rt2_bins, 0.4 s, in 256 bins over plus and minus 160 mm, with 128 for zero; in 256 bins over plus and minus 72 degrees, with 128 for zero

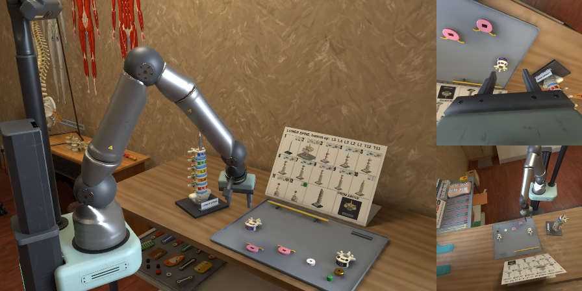R 475 -84 140, 29 27 -92, -69 72 0, 57. Base. Camera -198 -1058 754, 49 81 -33, 85 -52 -1

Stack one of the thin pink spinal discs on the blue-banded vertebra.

0 127 86 107 140 116 105 122 128 128 128
